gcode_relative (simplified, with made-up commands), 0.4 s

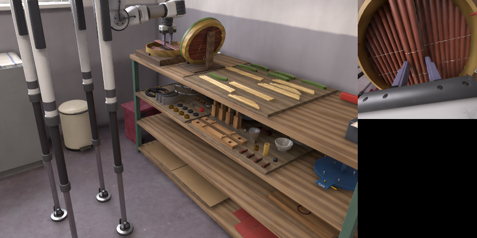R 760 339 919, 0 5 -100, 100 -2 0, 38. Base. Camera -392 -1392 1365, 53 73 -44, 81 -58 2

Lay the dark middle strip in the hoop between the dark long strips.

G91 G1 X-0.4 Y0.5 Z-23.8 A-1.6 B-0.2 C0.0 S28.8
